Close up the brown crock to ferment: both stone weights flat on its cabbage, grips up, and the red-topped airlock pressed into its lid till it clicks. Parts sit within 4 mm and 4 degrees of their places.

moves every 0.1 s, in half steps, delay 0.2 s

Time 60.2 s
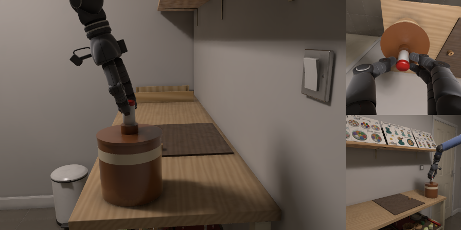C513 R467536438529596498492504600037t500468676i515527677m485528678e359407386

R420446495t500496500
R410452492i500503500e419472487
R410454492e419478484
R416464494500500503500e433512462
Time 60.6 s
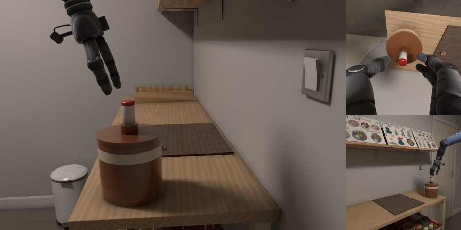C513 R455522438530596498492504600069t500453676i515544678m485545678e345400385

R427476496e454550437
R446492496e478566437
R464502496e496560449
R482504500e506538471
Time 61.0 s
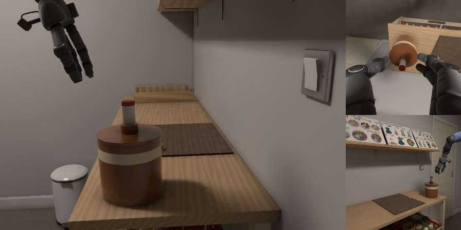C513 R439516436530596499491504600070t500453676i515545678m485545678e329401378

R493500505
hold
hold
hold
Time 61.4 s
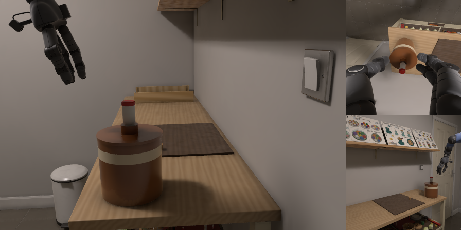C513 R436517436529596499491504600070t500453676i515545678m485545678e328408371

hold
hold
R500498500
R499498502
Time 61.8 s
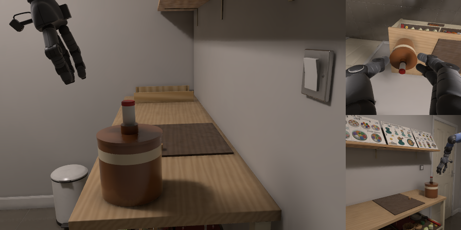C513 R436517436528596498492504600070t500453676i515545678m485545678e328408371

hold
hold
hold
hold
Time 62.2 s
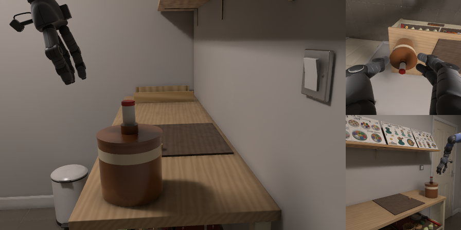C513 R436517436528596498492504600070t500453676i515545678m485545678e328408371

hold
hold
hold
hold
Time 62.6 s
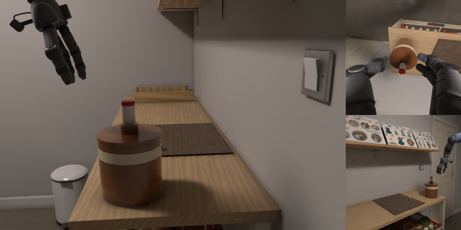C513 R436517436528596498492504600070t500453676i515545678m485545678e328408371

done
